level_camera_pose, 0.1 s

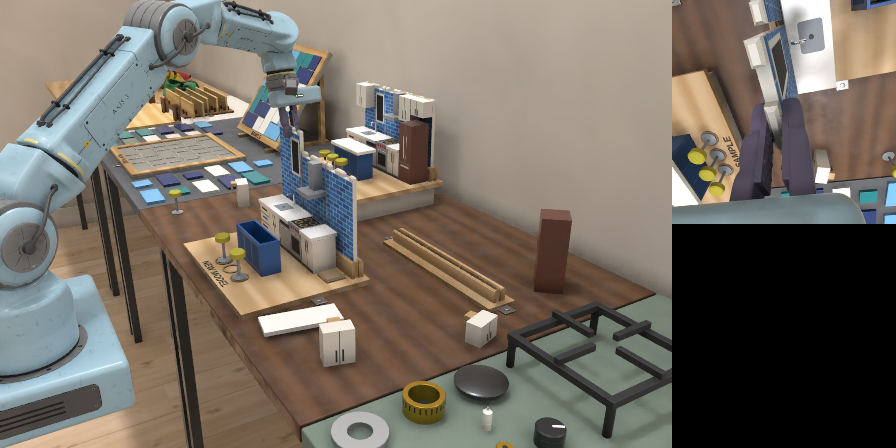R -105 327 1310, 12 97 -22, -88 0 -48, 8. Base. Camera 568, -1 38 92, 100 2 0
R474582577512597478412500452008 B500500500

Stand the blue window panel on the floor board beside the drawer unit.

R474582577512597478412500452006
